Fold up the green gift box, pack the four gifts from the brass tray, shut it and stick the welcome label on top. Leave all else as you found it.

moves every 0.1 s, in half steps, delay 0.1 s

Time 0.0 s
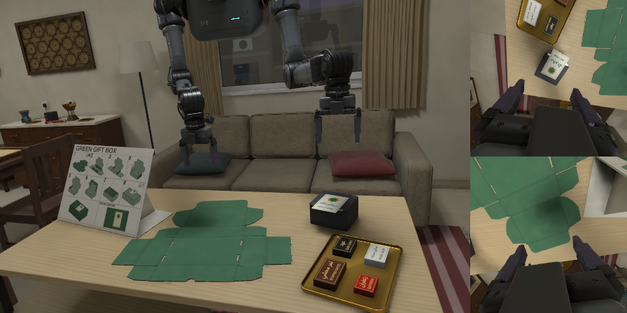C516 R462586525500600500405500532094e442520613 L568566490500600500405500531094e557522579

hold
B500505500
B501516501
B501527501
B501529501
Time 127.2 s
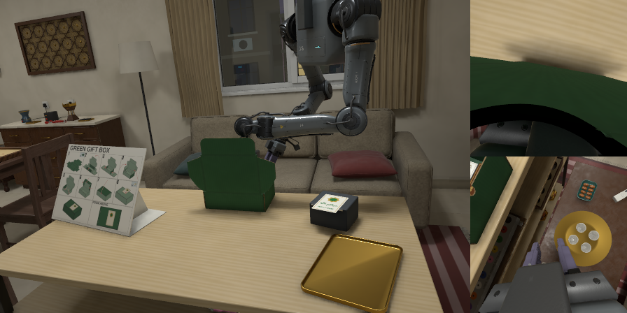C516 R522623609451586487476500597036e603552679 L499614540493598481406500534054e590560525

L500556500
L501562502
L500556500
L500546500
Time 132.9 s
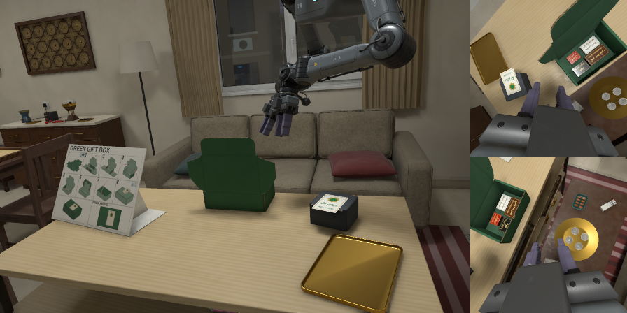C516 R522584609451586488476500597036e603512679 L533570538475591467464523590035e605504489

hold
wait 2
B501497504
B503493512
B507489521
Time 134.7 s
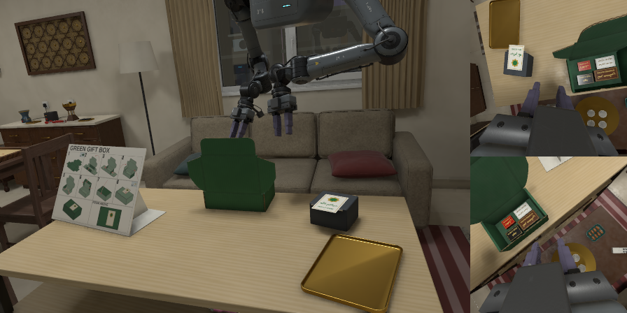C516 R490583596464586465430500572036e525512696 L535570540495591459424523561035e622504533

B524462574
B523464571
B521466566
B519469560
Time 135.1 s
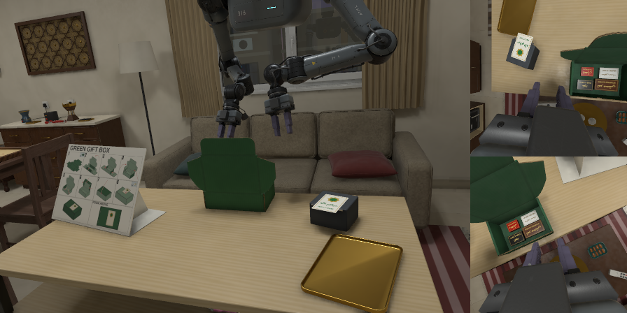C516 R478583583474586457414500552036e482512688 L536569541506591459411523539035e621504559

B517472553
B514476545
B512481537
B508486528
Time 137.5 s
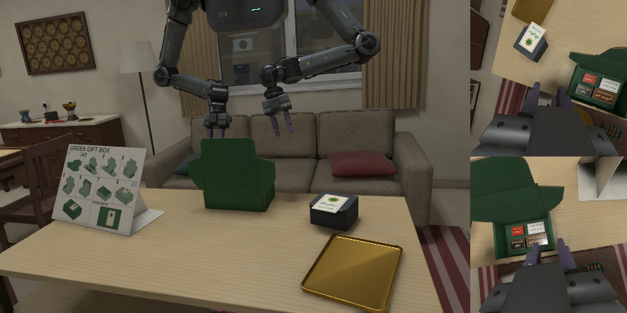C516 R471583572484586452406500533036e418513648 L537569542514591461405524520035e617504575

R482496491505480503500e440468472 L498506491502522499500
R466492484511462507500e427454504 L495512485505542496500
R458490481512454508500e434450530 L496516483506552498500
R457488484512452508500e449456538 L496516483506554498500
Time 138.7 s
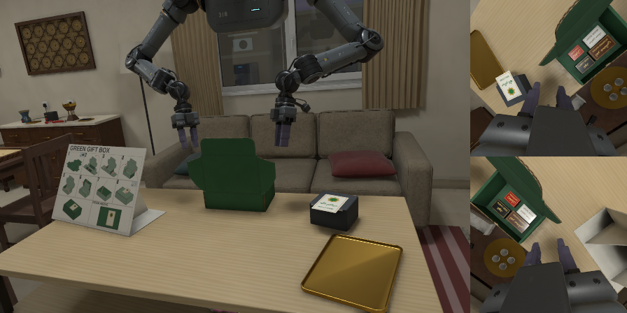C516 R449578559511595470422490439036e393495639 L531577530479596479479517596035e618502572

R507496447511432491500 L460498463521566506500
R508496448509438492500 L460496463521564506500
R506496466505462496500 L474494475514538504500
R503498492502486499500 L492498494506512500500
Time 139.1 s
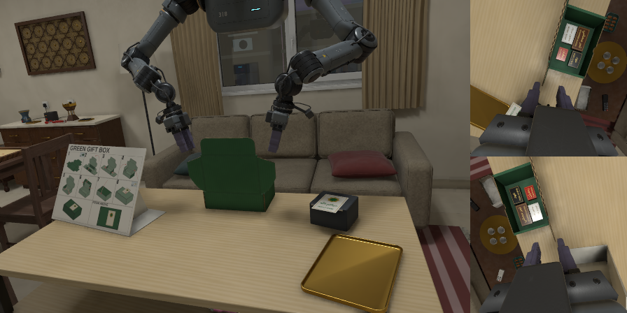C516 R450577548528595487461499408036e396495620 L523577522471595506528503596035e605501556

R501502507502498499500
hold
hold
R509528498 L494526505
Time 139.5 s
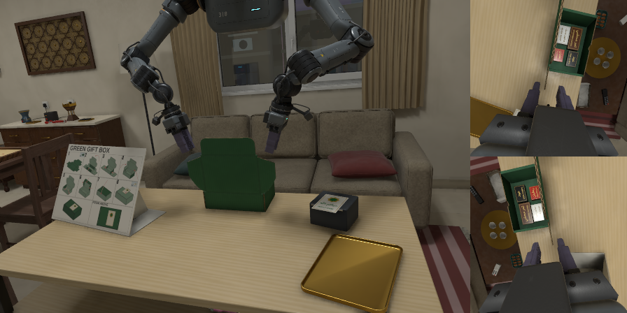C516 R450577546529595490467500406036e396495617 L522577521471595510533500594035e603500554

R517552496 L487552509
R521560497 L483560511
R516554494500500500500 L484554506
R510532497 L490532503
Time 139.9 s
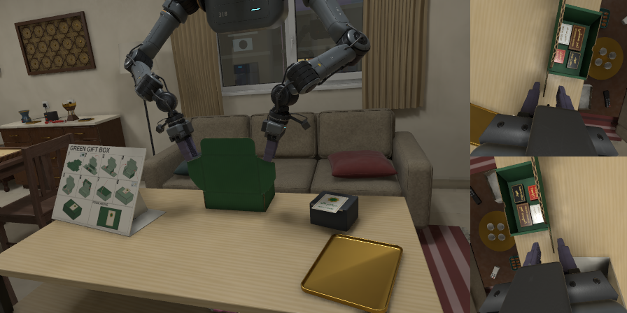C516 R453586546530595490467500406036e400498616 L519586523471595510533500594035e599503555

L498510501
R499500498
R498500501500500500464 L500500500500500500465
hold
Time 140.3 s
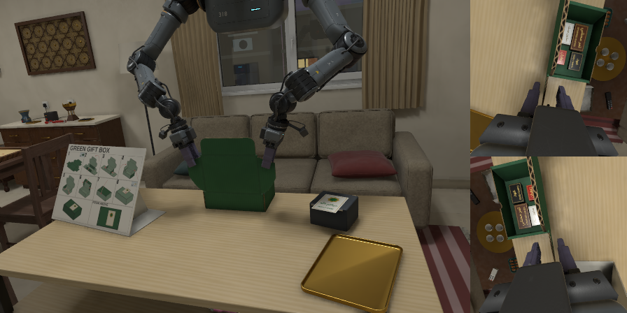C516 R455590545530595490467500406036e403500615 L518590523471595510533500594035e598504556

R500500500
hold
hold
hold
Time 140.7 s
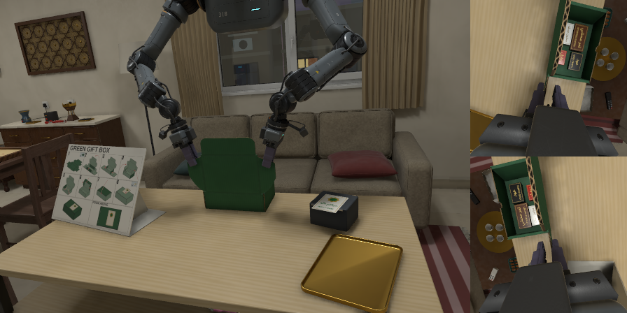C516 R454590545530595490467500406009e402500615 L518590523471595510533500594013e598504556

hold
hold
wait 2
R504500505500526500500 L501500507500474500500
R506500510500550500500 L500500513500450500500
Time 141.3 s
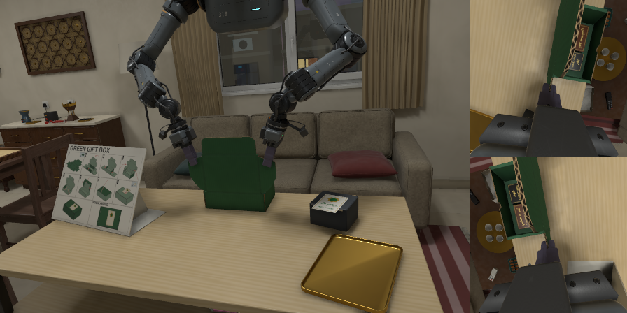C516 R454590545529595490467500406002e402500615 L518590523471595510533500594002e598504556

R511502517500558500500e498512544 L501500520500442500500
R512500511500558500500 L499500517500440500500
R513500510502558499500 L497500515501440502500
R513500510502560499500 L495500515501440502500
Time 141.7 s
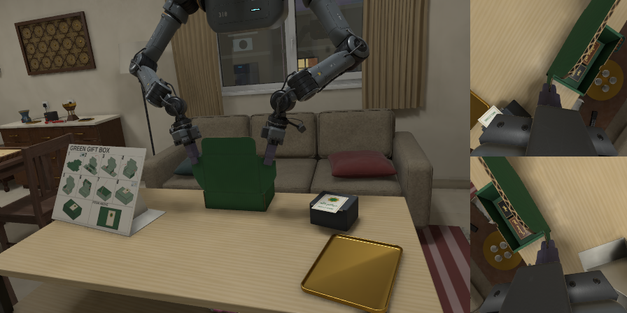C516 R456590548523595479432500426002e402502625 L518590526469595497492500600002e603508566

R514500507500560500500 L492500515500440500500
R515500505500560500500 L492500515500440500500
R517500504500560500500 L490500513500440500500
R517500504500560500500 L489500512500440500500
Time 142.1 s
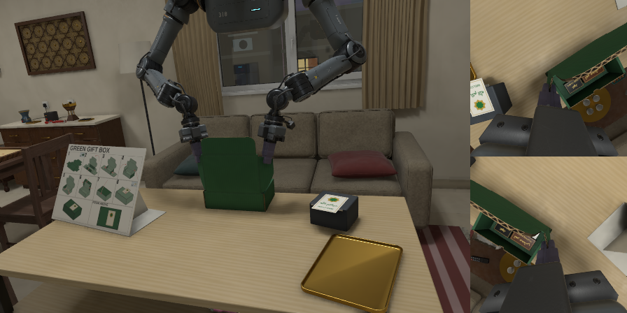C516 R459590550511595471407500464002e407507633 L517590529474595484449500586002e605511576

R517500504499558498500 L488500513498440501500
R518502503497558500500 L489502515497440503500
R520504504493560501500e516508497 L489502515494440505500
R521504506487558500500e503500482 L489504518488444508500
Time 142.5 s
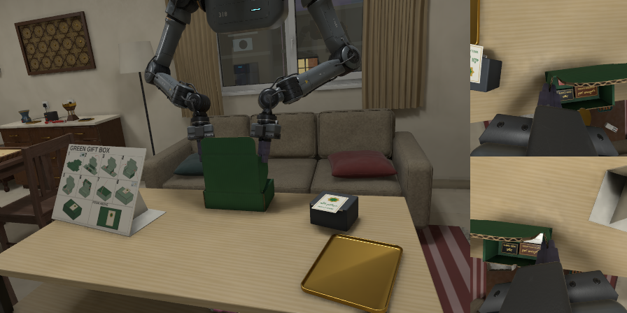C516 R462590550497595468400500509002e414511637 L515590532483595473416501554002e602514584

R518508511481540503500e487492469 L493508522482460510500
R517512517475524505500e481486456 L501512526476476512500
R515516524471512506500e490488448 L505516527472488513500
R512520527471502509500e511500454 L508518528471496512500
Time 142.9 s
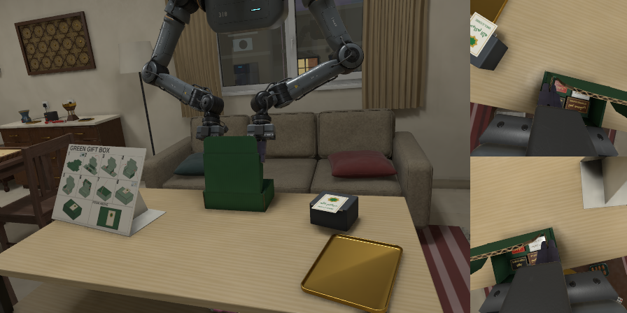C516 R466592553482589458409501541002e411509630 L514592536488589456403499525002e603512576

R511520528471498512500e531512463 L511520528469500510500
R510524531466498513500 L512524529465502511500
R510534533457496518500 L514532532456504514500
R510538533453494522500e604546530 L514538532451506513500
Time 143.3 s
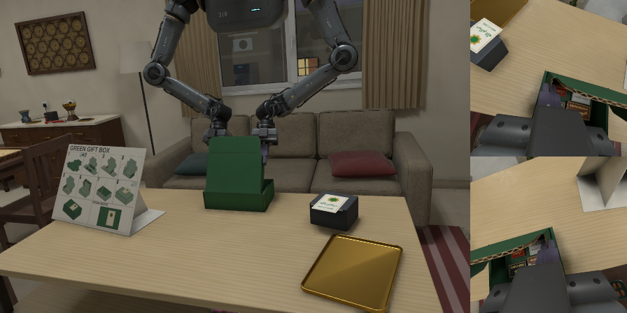C516 R468596559475574438409504541002e418511621 L516596542481574435403496524002e598513573

R508534528459494519500e601540553 L513534528457504511500
R504528520466496516500e596530557 L508528519465502509500e447526582
R503526516470498515500e602522552 L505526515467502507500e443522591
R505518515481498511500e577512535 L507518515480502504500e457512563
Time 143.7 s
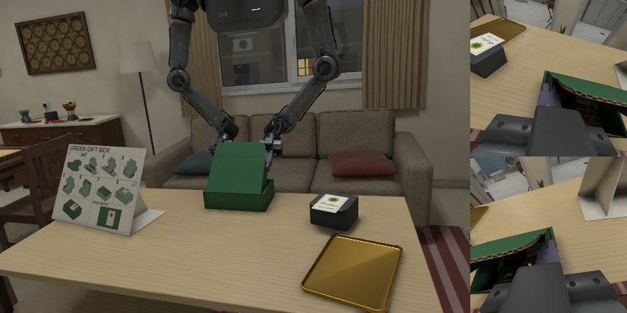C516 R470603565470547417407504536002e439520630 L518603548472546416404496529002e586520589

R502506509 L505506509493500501500
hold
L497500497500500500500
R499500498497500500520
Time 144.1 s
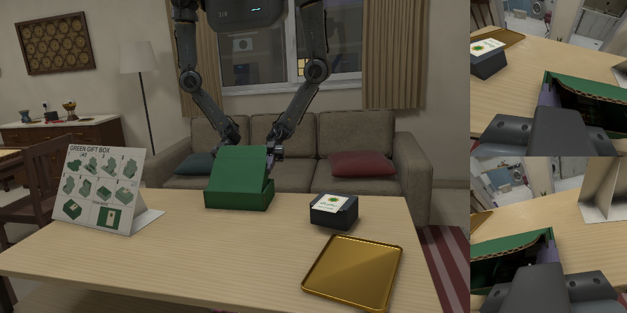C516 R470605567469538413406502535002e449521635 L519605550471538412405497531002e580521597

hold
hold
hold
R501500502500500500500
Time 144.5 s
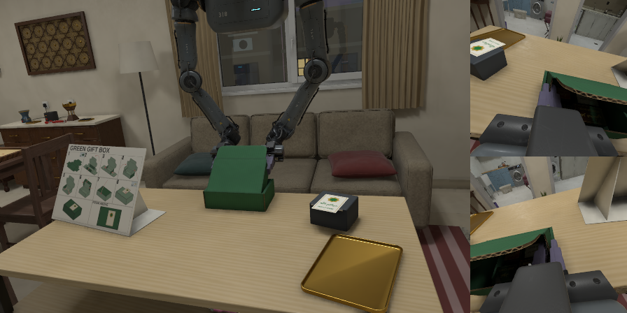C516 R470605567469538413406503535019e449521635 L519605550471538412405498531002e580521597

hold
R500500500
hold
R501498502
R506486532e492500533
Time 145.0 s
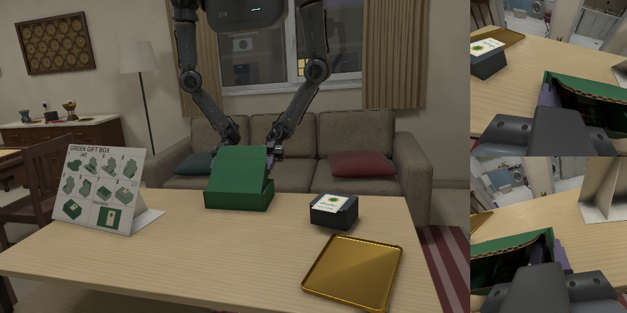C516 R470605567469538413406503535022e449521635 L519605550471538412405498531002e580521597

R512470569e482496581
R477464572e453488593
R432462547501500502478e421478577
R418464512508492506500e396468554
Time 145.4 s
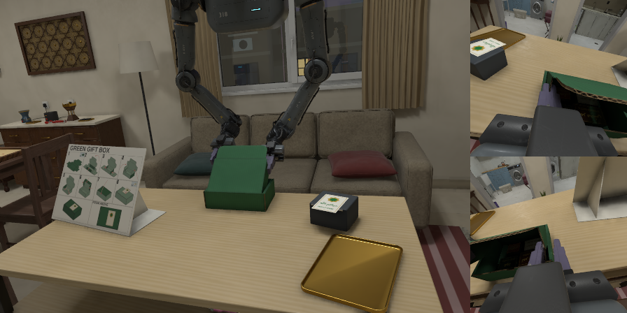C516 R468599579469539413406503535022e444520648 L519605550471538412405498531002e580521597

R437466488520480512500e388460535
R464466457536468517500e384454509
R485468434548458522500
R498470420553452526500
